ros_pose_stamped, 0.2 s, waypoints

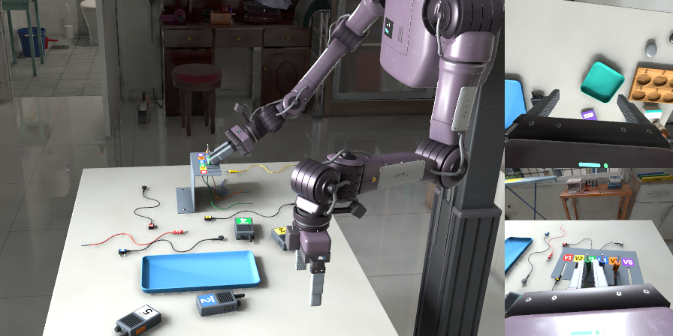R 525 -327 139, 85 17 -50, 19 -98 -1, 15. L 412 413 191, 0 0 -100, 0 100 0, 110. Base. Camera 682 1420 871, -14 -91 -40, -99 14 2
right_pose: {position: {x: 0.5247, y: -0.3274, z: 0.1387}, orientation: {x: -0.862, y: -0.081, z: -0.497, w: 0.053}}
right_gripper: {position: 0.0145}
left_pose: {position: {x: 0.4115, y: 0.4131, z: 0.1914}, orientation: {x: 0.000, y: -1.000, z: 0.000, w: 0.001}}
left_gripper: {position: 0.1100}
base: {forward: 0.0000, left: 0.0000, turn_left: 0.000}

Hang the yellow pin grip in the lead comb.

right_pose: {position: {x: 0.5169, y: -0.3295, z: 0.1437}, orientation: {x: -0.862, y: -0.086, z: -0.497, w: 0.051}}
left_pose: {position: {x: 0.4117, y: 0.4131, z: 0.1914}, orientation: {x: 0.000, y: -1.000, z: 0.000, w: 0.001}}
base: {forward: 0.0003, left: 0.0000, turn_left: 0.000}
